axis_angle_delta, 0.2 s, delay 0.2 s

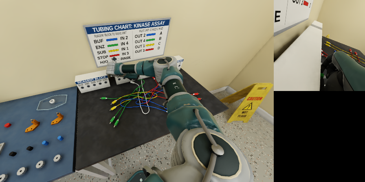R 590 -443 43, 14 -37 -92, -49 -83 26, 2, tips 12 36 105, 18 61 110, 7 45 63, -10 43 55, -22 42 51. Base. Head -41 46. Camera 114 -57 538, 53 -45 -72, -65 -76 0

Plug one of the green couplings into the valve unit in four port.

position: 0.0 0.3 0.2; rotation: 0.86 0.11 0.50 0.2; gripper: 1.1; thumb: 0.4 -0.6 0.1; index: 0.0 0.5 -0.2; middle: 0.0 -0.1 0.6; ring: 0.0 -0.1 0.3; little: 0.0 -0.1 0.3
base: 0.0 0.0 0.0
